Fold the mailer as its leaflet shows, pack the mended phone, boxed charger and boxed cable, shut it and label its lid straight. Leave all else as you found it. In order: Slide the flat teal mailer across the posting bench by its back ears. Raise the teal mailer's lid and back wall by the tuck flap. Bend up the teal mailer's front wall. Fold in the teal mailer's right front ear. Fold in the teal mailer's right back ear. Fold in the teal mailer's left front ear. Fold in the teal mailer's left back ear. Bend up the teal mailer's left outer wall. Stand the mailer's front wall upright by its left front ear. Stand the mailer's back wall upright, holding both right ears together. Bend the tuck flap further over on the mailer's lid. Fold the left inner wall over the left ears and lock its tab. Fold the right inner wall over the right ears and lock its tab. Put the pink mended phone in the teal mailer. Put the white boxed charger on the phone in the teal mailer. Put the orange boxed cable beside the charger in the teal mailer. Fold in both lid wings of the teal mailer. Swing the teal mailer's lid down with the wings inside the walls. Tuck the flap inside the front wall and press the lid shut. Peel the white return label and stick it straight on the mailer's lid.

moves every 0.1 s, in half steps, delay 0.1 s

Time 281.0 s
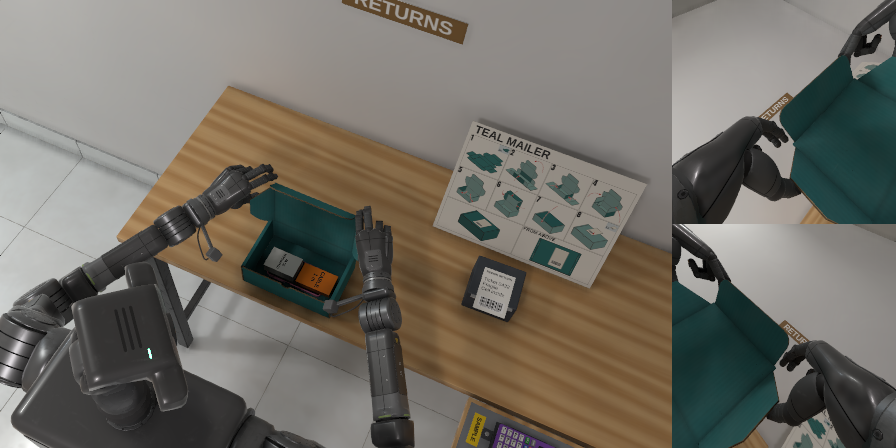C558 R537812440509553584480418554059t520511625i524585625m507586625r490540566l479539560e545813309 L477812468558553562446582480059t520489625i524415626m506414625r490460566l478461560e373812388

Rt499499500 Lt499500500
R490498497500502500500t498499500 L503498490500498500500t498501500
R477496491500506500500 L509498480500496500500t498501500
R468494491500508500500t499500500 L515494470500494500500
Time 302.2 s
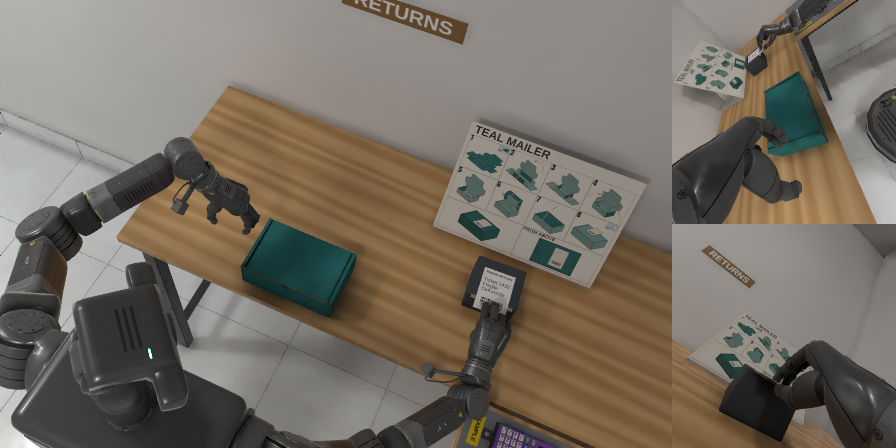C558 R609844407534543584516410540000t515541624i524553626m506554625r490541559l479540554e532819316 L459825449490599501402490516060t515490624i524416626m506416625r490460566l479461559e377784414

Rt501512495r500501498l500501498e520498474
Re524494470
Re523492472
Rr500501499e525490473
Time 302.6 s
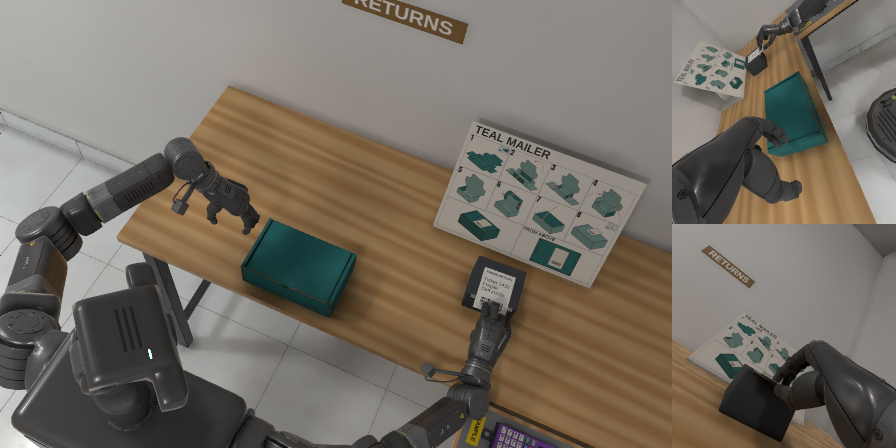C558 R609844407534543584516410539000t515540624i524553626m506553625r490542557l478542551e535818312 L459825449490599501402490516060t515490624i524416626m506416625r490460566l479461559e377784414

Re526490476
Re526488478
Re525486480
Re526486483
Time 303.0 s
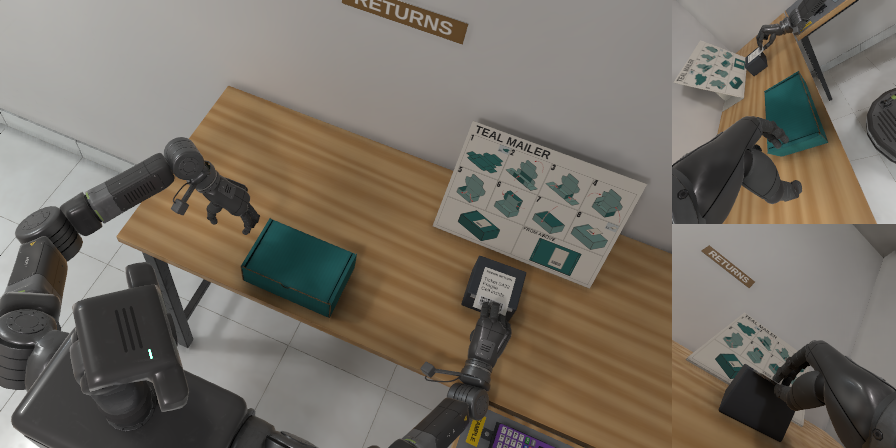C558 R609844407534543584516410539000t515540624i524552626m506553624r490542556l478542551e540816308 L459825449490599501402490516060t515490624i524416626m506416625r490460566l479461559e377784414

Re525484485
Re527482486
Re526482487
Re527482490
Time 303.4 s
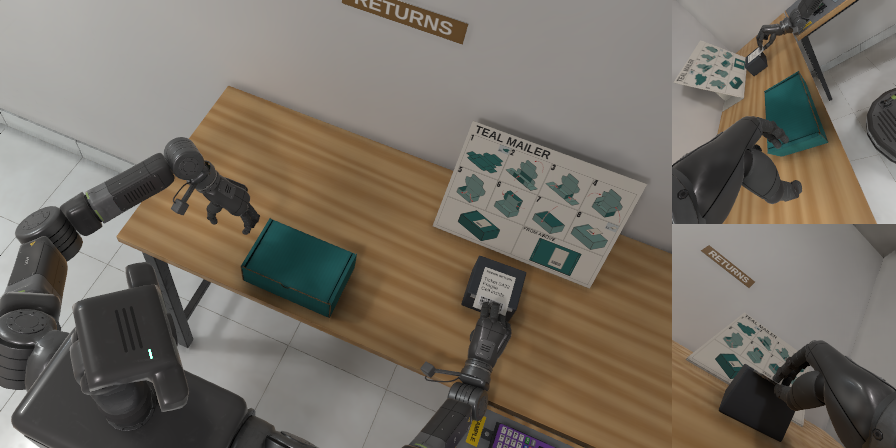C558 R609844407534543584516410539000t515540624i524552626m506553624r490542556l478542551e545813305 L459825449490599501402490516060t515490624i524416626m506416625r490460566l479461559e377784414

Re526480492
Ri497491496m499496498r500501500e526478495
Re525478496
Re526476499
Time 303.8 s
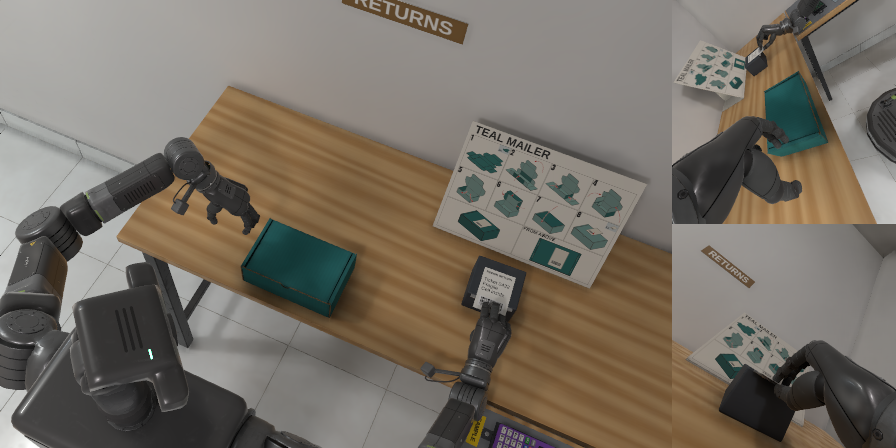C558 R609844407534543584516410539000t515540624i524552626m506553624r490543556l478542551e550809303 L459825449490599501402490516060t515490624i524416626m506416625r490460566l479461559e377784414

Re526476499
Re524474502
Re525474505
R498498492e524476495
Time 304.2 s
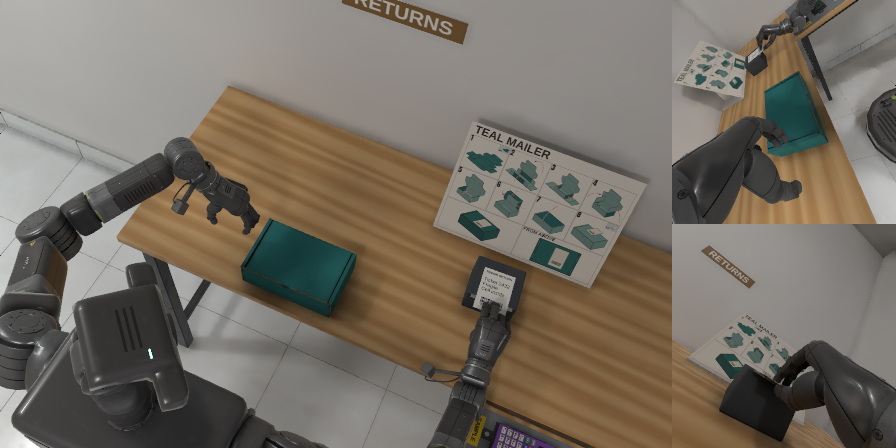C558 R609844407534543584516410539000t515540624i523552626m506553624r490543556l478542551e555805303 L459825449490599501402490516060t515490624i524416626m506416625r490460566l479461559e377784414

R492490474e521480464
R482480455e518482437
R478472443e516480421
R476466446t501510496i498490496e514476429
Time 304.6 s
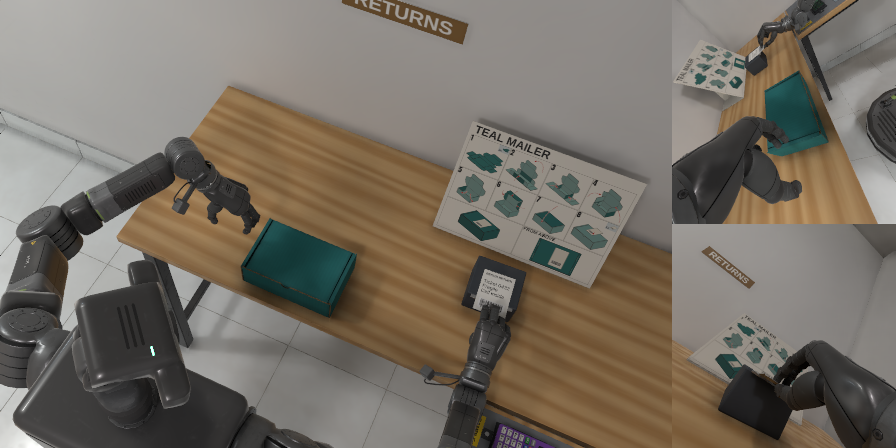C558 R608843403534543584517410540000t515541623i523552626m506554625r490543556l478542551e559800297 L459826450490599501402490516060t515490624i524416626m506416625r490460566l479461559e377784414

R477460452e513472434
R477448456e516462433
R474428462e517452431
R459420471i499493497e516450437
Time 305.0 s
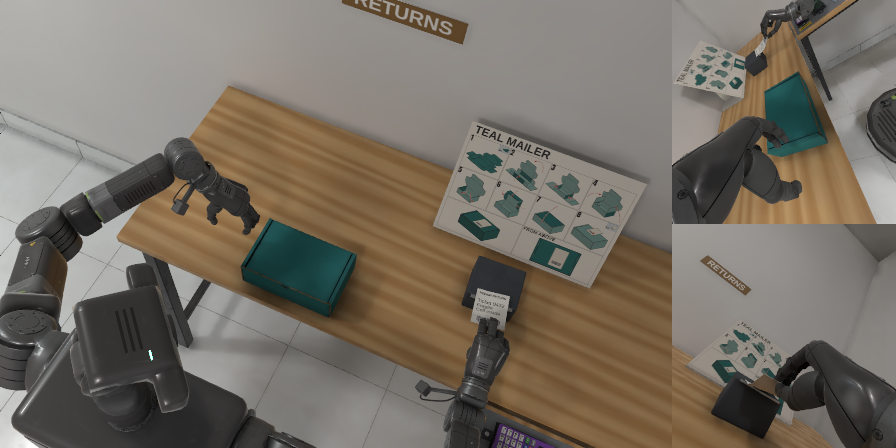C558 R603835393534543583517410540000t514541623i523550625m506554625r490543556l478542551e562795283 L459825449490599501402490516060t515490624i524416626m506416625r490460566l479461559e377784414

R432436493503502499500e504474458
R408464516
R393480533504502498500
R386488537
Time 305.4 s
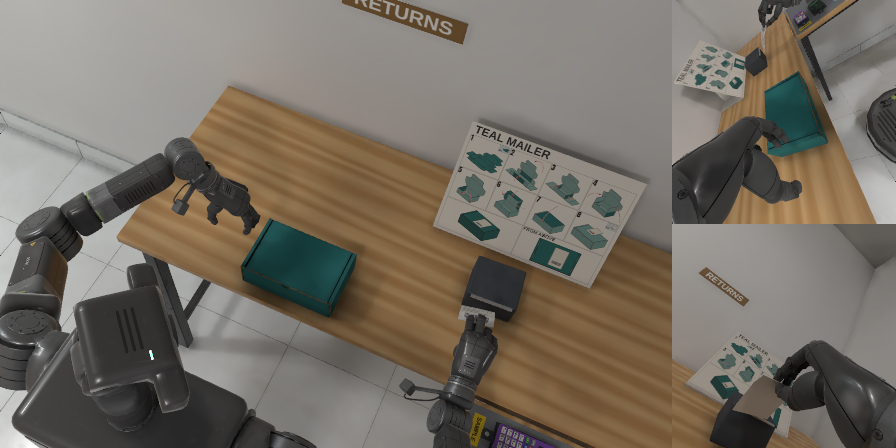C558 R592823391535543583517410539000t514541623i524550625m506554625r490543556l478542551e563789273 L459825449490599501402490516060t515490624i524416626m506416625r490460566l479461559e377784414

R385492539504500498500
R383492538e460558521
R385490539503502499500e457558526
R385490539503502499500
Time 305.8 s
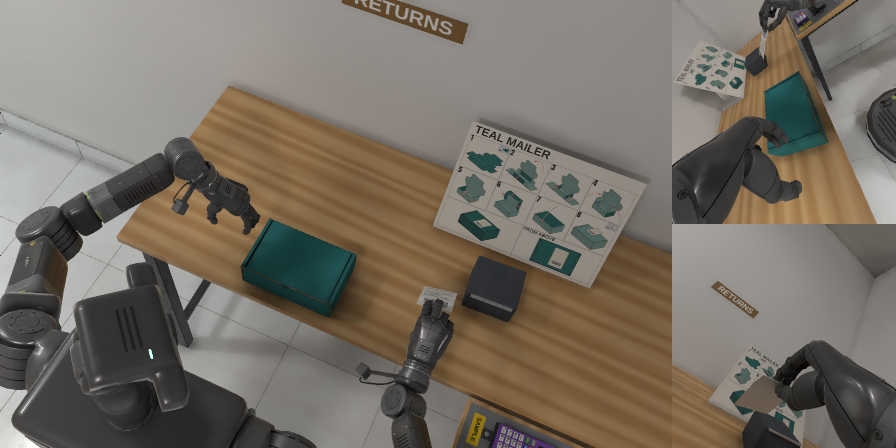C558 R569822399536541584516409537000t514541623i524550625m506554625r490543556l478542551e556800275 L459825449490599501402490516060t515490624i524416626m506416625r490460566l479461559e377784414

R385492539504502498500
R385492539
R386492540503500499500
R388494541503500499500
